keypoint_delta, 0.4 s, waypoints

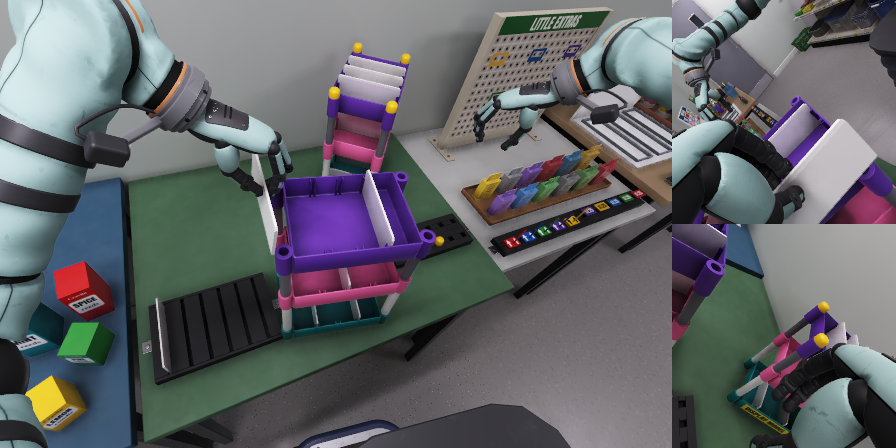R 317 328 467, 0 100 0, -89 0 46, 31, tips 13 18 104, 18 61 105, 3 61 105. L -61 290 271, 11 99 -1, -98 11 -19, 0, tips 15 -37 100, 18 -48 104, 4 -47 101. Base. Camera 1437, 8 79 61, 99 -11 0

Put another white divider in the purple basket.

R500500500496500502504500498t500500500i501500500m500500500 L578470525511498499511497496t501492496i500506498m500504498 B500500500
